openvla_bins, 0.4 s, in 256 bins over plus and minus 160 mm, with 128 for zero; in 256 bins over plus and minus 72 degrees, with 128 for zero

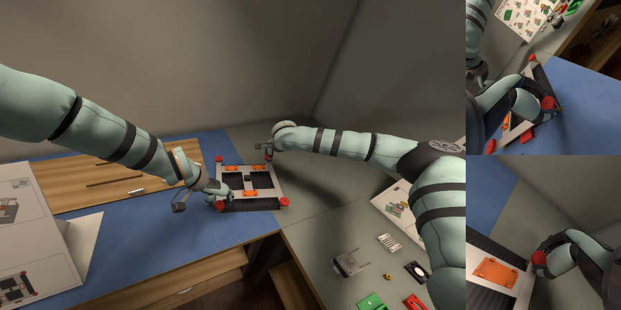R 150 11 655, -5 75 66, 13 -65 75, 24, tips 12 21 104, 20 58 105, 5 58 105. L -41 153 481, -4 74 67, -98 11 -18, 24, tips 14 -21 104, 20 -57 105, 5 -57 105. Base. Head -12 30. Camera 483, 4 -75 -66

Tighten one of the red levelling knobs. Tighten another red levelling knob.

128 127 128 125 186 179 30 128 128 128 128 128 128 128 128 128 127 128 128 124 186 179 30 128 128 128 128 128 128 128 128 128 128 128 128 128 128
